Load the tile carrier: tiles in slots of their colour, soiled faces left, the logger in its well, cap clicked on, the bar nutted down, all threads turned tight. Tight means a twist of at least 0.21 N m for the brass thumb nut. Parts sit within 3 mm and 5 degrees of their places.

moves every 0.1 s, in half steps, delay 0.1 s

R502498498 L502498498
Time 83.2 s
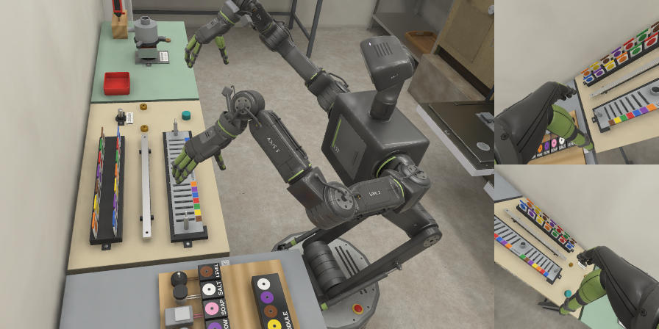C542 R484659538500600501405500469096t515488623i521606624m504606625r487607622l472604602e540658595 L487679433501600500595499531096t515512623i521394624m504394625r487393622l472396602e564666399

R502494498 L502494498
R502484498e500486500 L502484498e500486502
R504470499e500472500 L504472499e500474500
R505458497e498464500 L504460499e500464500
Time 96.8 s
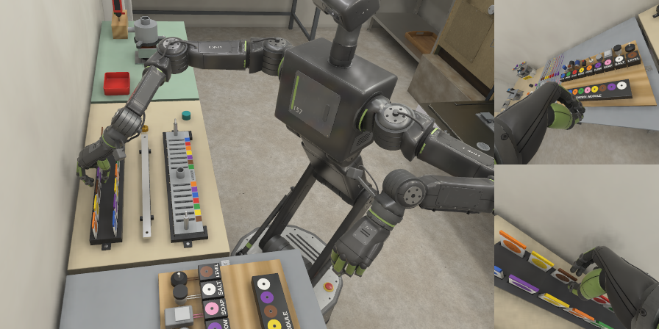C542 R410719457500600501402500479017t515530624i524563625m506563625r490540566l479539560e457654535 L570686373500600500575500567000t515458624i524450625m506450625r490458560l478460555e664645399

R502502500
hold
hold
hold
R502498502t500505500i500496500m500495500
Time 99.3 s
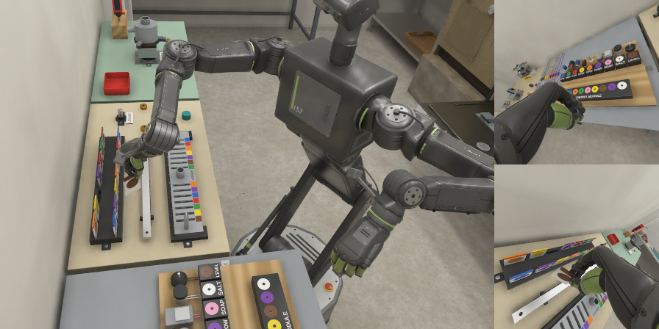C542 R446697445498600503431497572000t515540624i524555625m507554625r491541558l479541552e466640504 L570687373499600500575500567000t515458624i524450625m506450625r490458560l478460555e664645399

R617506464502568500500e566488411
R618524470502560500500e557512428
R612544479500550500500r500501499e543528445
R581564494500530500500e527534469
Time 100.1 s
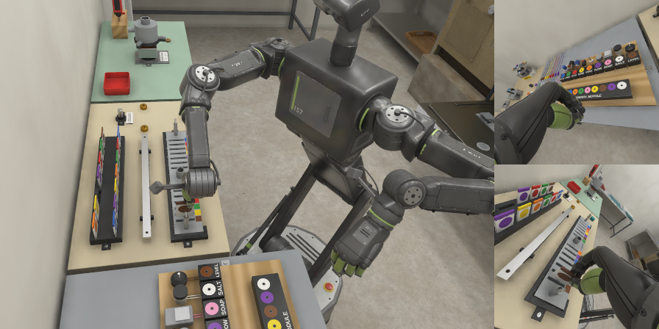C542 R480714437498600505480495598000t515540624i523555625m507554625r490542556l478542551e482645481 L570687373500600500575500567000t515458624i524450625m506450625r490458560l478460555e664646399

hold
hold
R499498504
hold
hold
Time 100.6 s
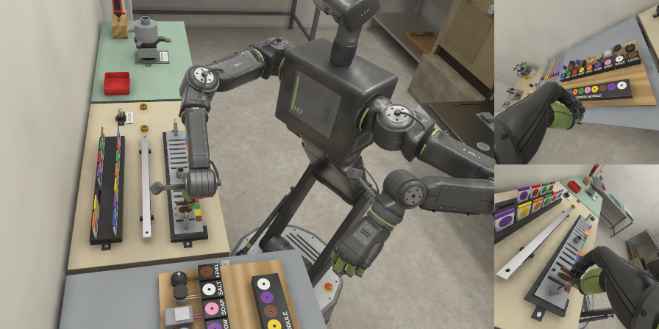C542 R480714437499600505479495598000t515540624i523555625m507554625r490542556l478542551e482646481 L570687373500600500575500567000t515458624i524450625m506450625r490458560l478460555e664646399

hold
R499500504
hold
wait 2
R500500502499496496500t500508497i500496499m499495498r500501499l500500499
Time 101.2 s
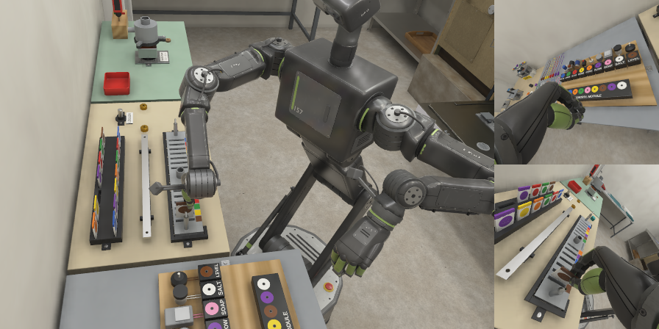C542 R480714437499600505479495598000t515540624i523555625m507554625r490542556l478542551e482646482 L570687373500600500575500567000t515458624i524450625m506450625r490458560l478460555e664646399

R498506500499492494500t500506498i500497499m499496498r500501500e504496499
R498516500499494496500t500505499i500498500m500497499r500500501l501500501
R502520502t500504499m500498499r500499503l501499502
R501524504t500503499r500499503l501499503
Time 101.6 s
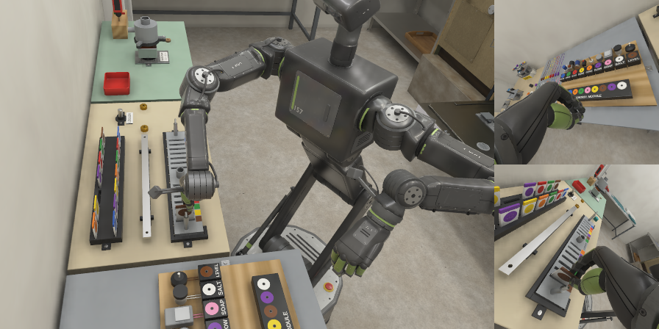C542 R480717437502600504476496597001t515539625i524555626m506554625r490542557l478541551e482646481 L570687373499600500575500567000t515458624i524450625m506450625r490458560l478460555e664646399

R499518504i500498499r500499503l500499503
R502510502r500499503l500499503
R502502502t500503499r500499503e502512500
Ri499499500m500499500l501500502
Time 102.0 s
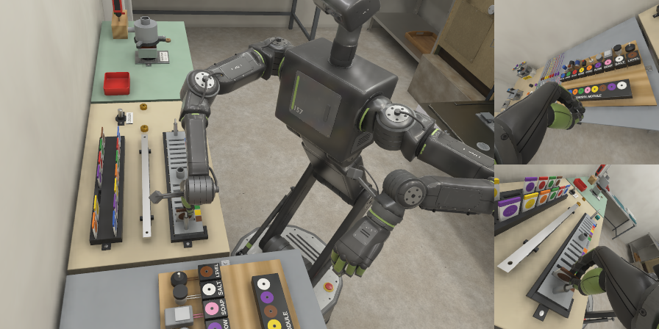C542 R480720437502600504475496597001t515539625i524555625m506554625r490541561l478540555e482649481 L570687373500600500575500567000t515458624i524450625m506450625r490458560l478460555e664646399

Rr500500502
Rt500499500i500501500m500501500
Rt501499500
hold
Ri500501500m500501500
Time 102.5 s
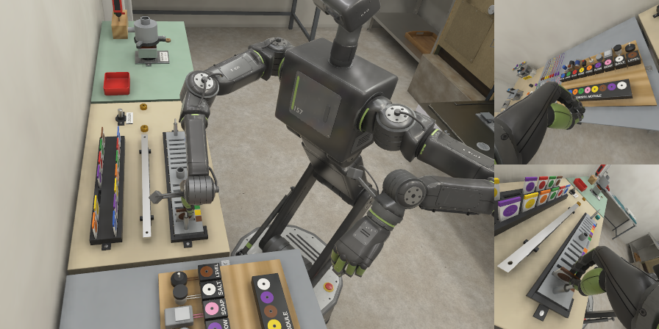C542 R480720437502600504475496597003t515538625i524556625m506555625r490541563l479540557e482650481 L570687373500600500575500567000t515458624i524450625m506450625r490458560l478460555e664646399

hold
Rt499500500
Ri500501500m500501500
hold
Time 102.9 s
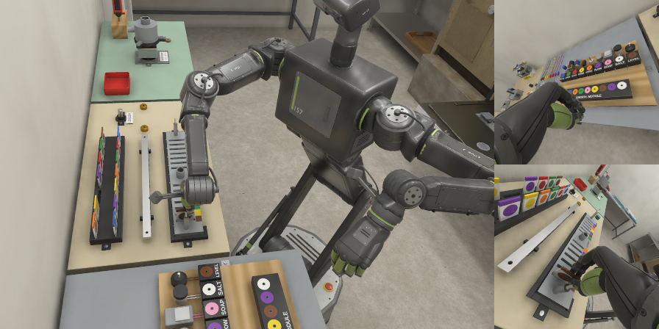C542 R480720437502600504475496597004t516538625i524557625m506556625r490541563l479540557e482650481 L570687373500600500575500567000t515458624i524450625m506450625r490458560l478460555e664646399

hold
Ri500501500m500501500
hold
hold
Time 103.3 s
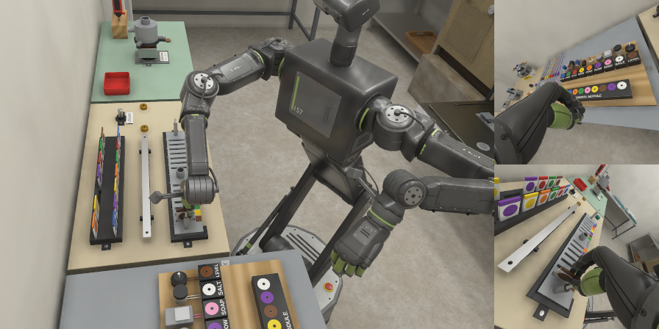C542 R480720437502600504475496597005t515537625i524558625m506557625r490541563l479540557e482650481 L570687373500600500575500567000t515458624i524450625m506450625r490458560l478460555e664646399

R500456502500494500500t500493500i500505500m500506500r500500502l500500502e502464500
R498416502498486500500e499430506
R481410504498468500500m500504500r500500502e493428515
R458430506498450500500l500499501e487442524
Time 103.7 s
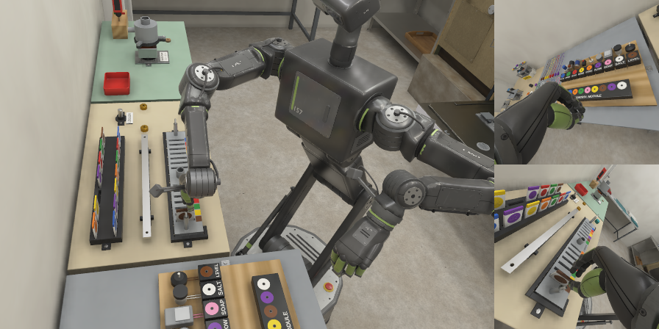C542 R480711437502600504471497596014t515533625i524562625m506562625r490541565l479540558e481642482 L570687373500600500575500567000t515458624i524450625m506450625r490458560l478460555e664646399

R428464504498440500500
R404492503498438500500
R393504505498438500500
R391506505498438500500
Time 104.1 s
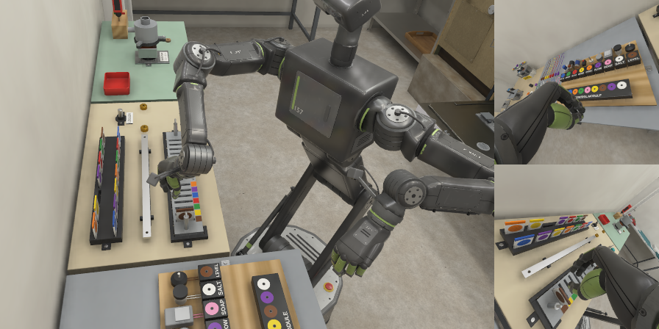C542 R465703437501600503434498575017t515531625i524563625m506563625r490541566l479539559e477633489 L570687373499600500575500567000t515458624i524450625m506450625r490458560l478460555e664646399

R391506505498438500500
R391506505496438501500
R389506505496438501500
R389510505496438501500
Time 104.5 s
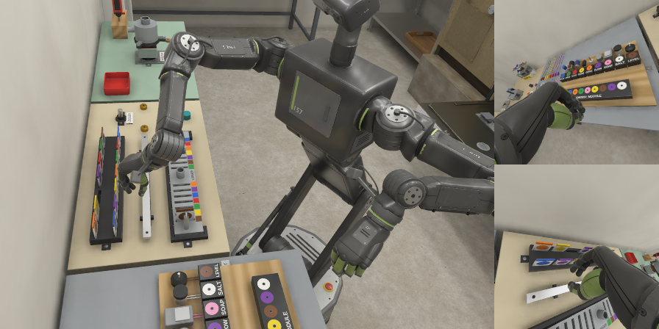C542 R441704437501600502407500537017t515531625i524563625m506563625r490541566l479539559e469632501 L570686373499600500575500567000t515458624i524450625m506450625r490458560l478460555e664646399

R393520505496438499500
R403532505498442500500
R440554504498458502500
R477568504496474501500
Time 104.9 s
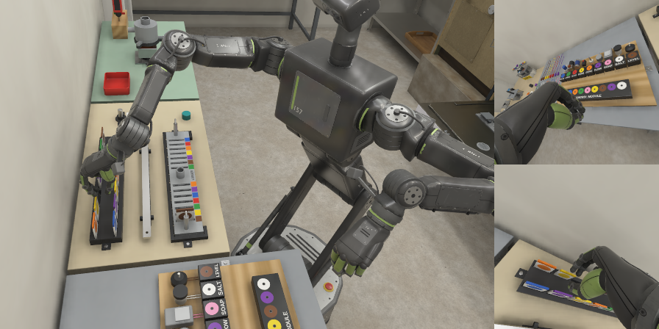C542 R418708437501600502400501491017t515531625i524563625m506563625r490541566l479539559e463637511 L570686373499600500575500567000t515458624i524450625m506450625r490458560l478460555e664646399

R495550503498488502500
R499520504
hold
hold
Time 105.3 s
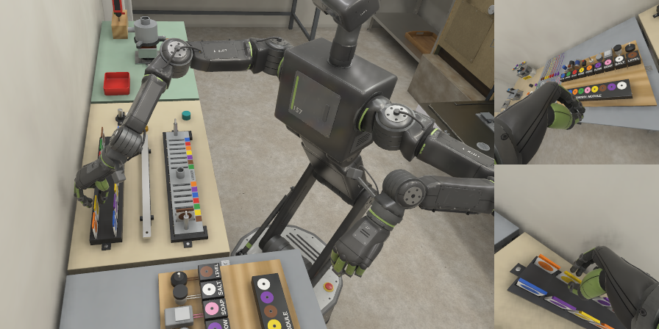C542 R414719437500600501402500479017t515531625i524563625m506563625r490541566l479539559e462643512 L570687373500600500575500567000t515458624i524450625m506450625r490458560l478460555e664646399

hold
R500500502t500506500i500495500m500495500
R500502502498502500500
Rt500506500i500495500m500495500
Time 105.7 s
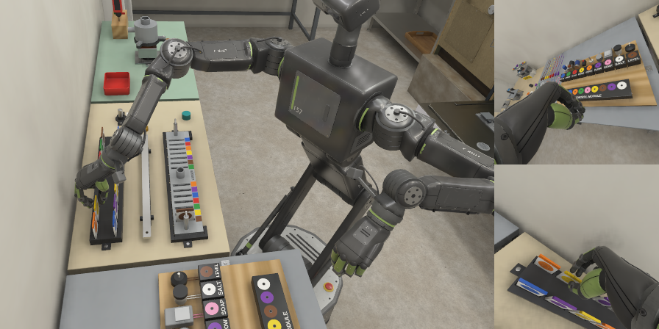C542 R414719437500600501402500479012t515533625i524561626m506560626r490541566l479539559e462644512 L570687373500600500575500567000t515458624i524450625m506450625r490458560l478460555e664646399

R499500504t500505500i500494500m500494500
R499500504t500505500i500495500m500495500
Rt500505500i500494500m500494500
R502502502t500504498i499498499m500499499
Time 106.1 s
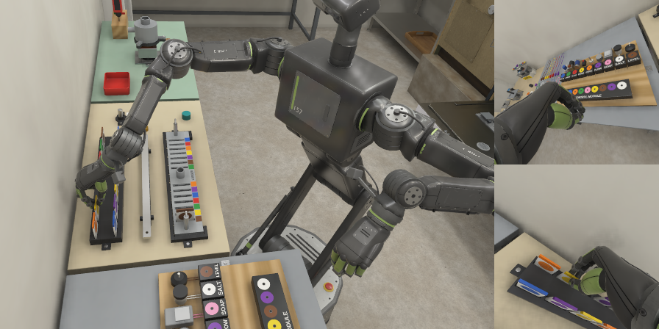C542 R414719437500600500402500480002t515538625i524555626m506555626r490541566l479539559e462644512 L570687373499600500575500567000t515458624i524450625m506450625r490458560l478460555e664646399

Rt501508497i498497498m500497498r500500499l500500499
R502498502t502513495i498496498m499496497r500500497l501500497
R499486504i499495498
R500446502500510502500i499494498m499494497r500500497l501501497
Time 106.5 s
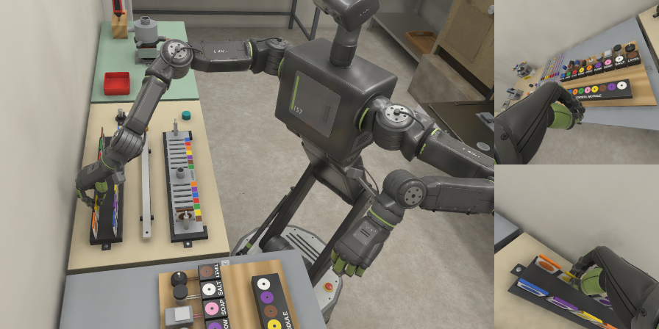C542 R415719437500600500402500480000t515540624i523555626m506554625r490541564l479539557e462644512 L570687373500600500575500567000t515458624i524450625m506450625r490458560l478460555e664646399

R502408502500524502500m500494497r500500497
R514396503500542500500t501511496l500500498
R528408503502556500500r499500497l500500498
R556440503502564500500
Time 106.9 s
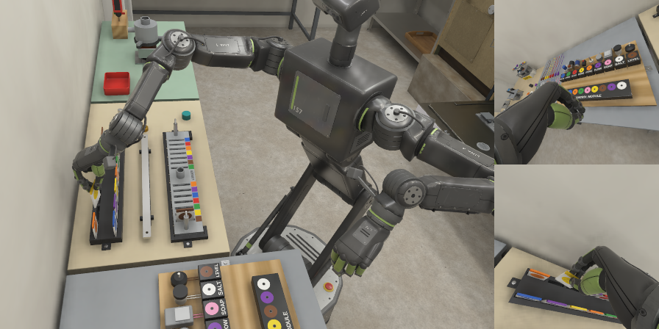C542 R416701438499600500400499504000t515540624i524554626m506554625r491540560l479540555e464636510 L570686373500600500575500567000t515458624i524450625m506450625r490458560l478460555e664646399

R582474506502566500500r500501497l500501498
R598494509502566500500
R604502508502568500500
R608504509504568501500r499501499l500501499
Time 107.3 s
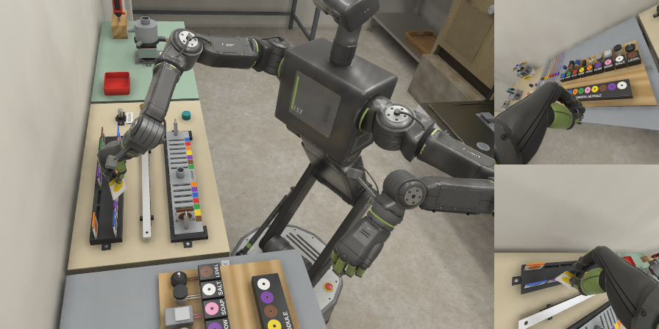C542 R434696439498600501414498551000t515540624i524554626m506554625r490541557l479541552e469631501 L570687373500600500575500567000t515458624i524450625m506450625r490458560l478460555e664646399

R608504509504566501500
R608506511502566500500
R608510511502566500500r500501499e528508461
R606524511502562498500e528508463
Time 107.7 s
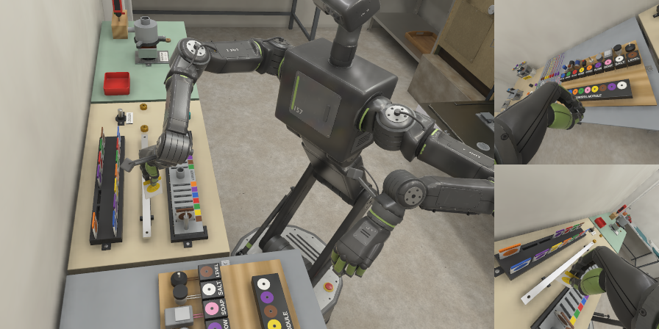C542 R458697441498600503449496586000t515540624i524554626m506554625r490542557l478542552e474633492 L570687373500600500575500567000t515458624i524450625m506450625r490458560l478460555e664646399

R600540510500554498500e518522471
R569564510500534498500
R535576509
R513554507
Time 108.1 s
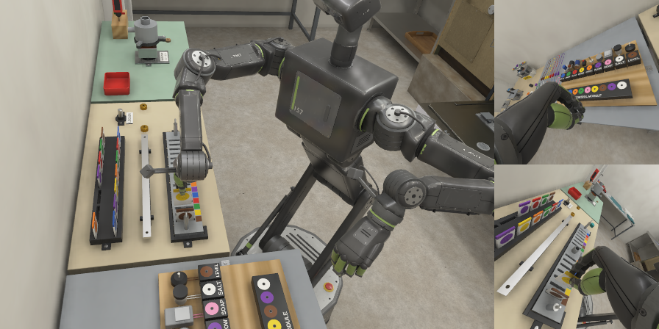C542 R475708442499600505479495598000t515540624i524554626m506554625r490543556l478542551e478637486 L570687373499600500575500567000t515458624i524450625m506450625r490458560l478460555e664646399

R505522503
R502504502
hold
hold
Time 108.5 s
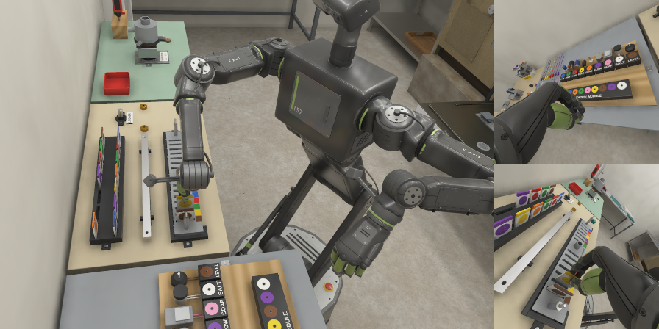C542 R476713442499600505479495598000t515540624i524554626m506554625r490543556l478542551e478641485 L570686373499600500575500567000t515458624i524450625m506450625r490458560l478460555e664646399

hold
R497504504502502502500t501510497i499495498m499495498l500500499
R495512503t500507498i499496499m500496499
R498518502t500505499i500497499m500497499r500500501l500500501
